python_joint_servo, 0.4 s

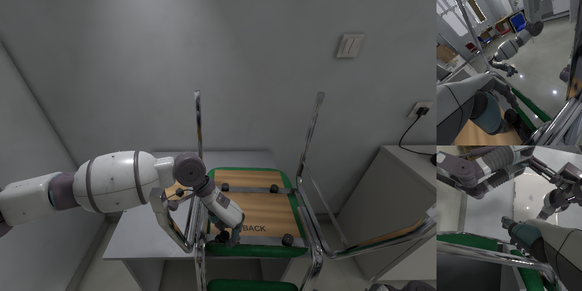R joints 10 22 23 97 111 -100 -153, 441 -319 696, 62 69 -37, -61 72 33, 0, tips 83 118 98, 33 101 130, 7 105 137. L joints 95 40 -84 114 95 -61 -44, 533 -21 840, -1 1 -100, 34 94 0, 4, tips 1 -41 152, 43 -75 154, 9 -55 87. Torso joints 429. Base. Head 0 35. Camera 227 0 1399, 81 0 -58, 0 -100 0
right.servo_j([0.174, 0.391, 0.395, 1.701, 1.938, -1.749, -2.678])
right.gripper.move(0.000)
right.move_thumb(0.083, 0.118, 0.098)
right.move_index(0.033, 0.101, 0.130)
right.move_middle(0.007, 0.105, 0.137)
left.servo_j([1.660, 0.699, -1.467, 1.988, 1.666, -1.058, -0.760])
left.gripper.move(0.004)
left.move_thumb(0.001, -0.041, 0.152)
left.move_index(0.043, -0.075, 0.154)
left.move_middle(0.009, -0.055, 0.087)
torso.move(0.429)
base.move(0.000, 0.000, 0.000)
head.move(0.001, 0.619)

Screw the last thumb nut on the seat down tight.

right.move_thumb(0.084, 0.118, 0.099)
left.gripper.move(0.020)
left.move_thumb(0.022, -0.031, 0.153)
left.move_index(0.023, -0.085, 0.154)
